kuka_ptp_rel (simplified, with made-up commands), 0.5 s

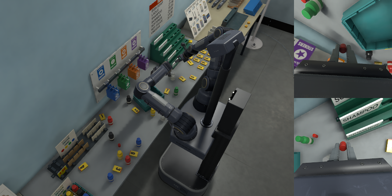R joints 46 16 12 118 12 7 -35, 444 -422 134, 56 -2 -83, -26 -95 -15, 19. L joints -7 77 62 90 70 -89 125, 514 -104 145, 57 9 -82, -46 86 -22, 19. Torso joints 511. Base. Camera -203 1014 1533, 35 -53 -77, -83 -56 0

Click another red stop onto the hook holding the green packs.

R: PTP_REL {A1 9.13, A2 7.41, A3 24.79, A4 5.72, A5 -2.01, A6 -25.87, A7 1.99}
R: GRIP(0.0)
L: PTP_REL {A1 6.12, A2 -9.37, A3 -4.07, A4 20.17, A5 -14.64, A6 -2.99, A7 8.00}
L: GRIP(0.0)
